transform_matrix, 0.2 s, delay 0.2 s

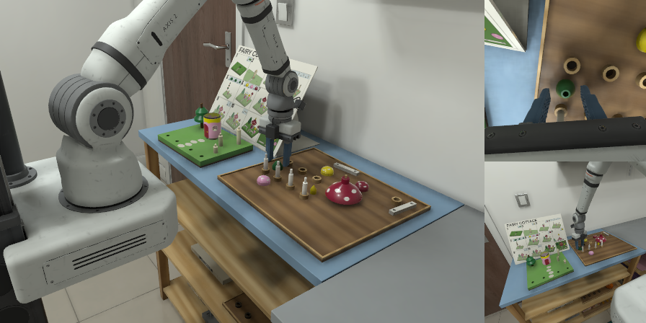R 576 85 837, 0 0 -100, 25 -97 0, 46. Base. Camera -125 -709 1342, 53 73 -44, 81 -58 1
matrix: 0.968 0.250 -0.003 0.576 0.250 -0.968 -0.002 0.085 -0.003 0.001 -1.000 0.837; gripper: 0.046
base: 0.000 0.000 0.000

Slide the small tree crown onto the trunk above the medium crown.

matrix: 0.968 0.250 0.000 0.576 0.250 -0.968 0.001 0.084 0.000 -0.001 -1.000 0.820
